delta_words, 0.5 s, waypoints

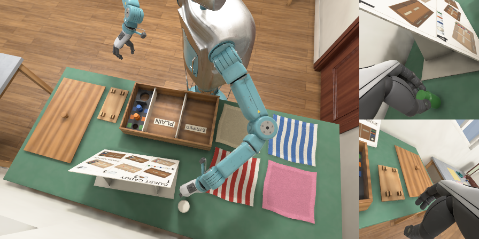R -324 850 727, 0 100 0, -90 0 -44, 50, tips 15 15 124, 21 79 126, 4 79 126. L -3 1000 45, 0 100 0, 90 0 44, 17, tips 15 -28 124, 21 -60 125, 4 -60 126. Base. Camera 1063, -4 93 37, 100 4 0

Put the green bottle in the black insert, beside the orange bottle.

R down 1 open 1t500501500i500500500m500499500 L up 1 close 17t502479493i499514495m500508497 B500500500
